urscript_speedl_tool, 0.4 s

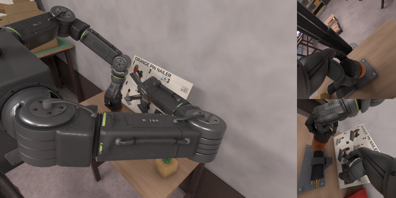R -10 578 652, 0 100 0, -9 0 100, 31, tips 13 18 104, 20 62 106, 5 61 105, -8 34 56, -18 33 50. L -151 603 724, 18 97 18, 69 -26 68, 54, tips 12 -7 105, 21 -73 105, 5 -73 105, -8 -33 52, -17 -33 47. Base. Camera 795, 1 63 78, 100 -1 0

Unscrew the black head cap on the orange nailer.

speedl(in_tool([0.000, 0.000, 0.000, 0.00, 0.00, 0.00]), a=5) # right
rq_move(154) # right
set_thumb([0.000, 0.000, 0.000]) # right
set_index([0.000, 0.000, 0.000]) # right
set_middle([0.000, 0.000, 0.000]) # right
set_ring([0.000, 0.000, 0.000]) # right
set_little([0.000, 0.000, 0.000]) # right
speedl(in_tool([0.000, 0.001, -0.001, 0.00, 0.60, -2.16]), a=5) # left
rq_move(131) # left
set_thumb([0.003, 0.000, 0.002]) # left
set_index([0.000, 0.000, 0.000]) # left
set_middle([0.000, 0.000, 0.000]) # left
set_ring([-0.001, 0.000, -0.004]) # left
set_little([-0.002, -0.003, -0.008]) # left
set_base([0.000, 0.000, 0.000])
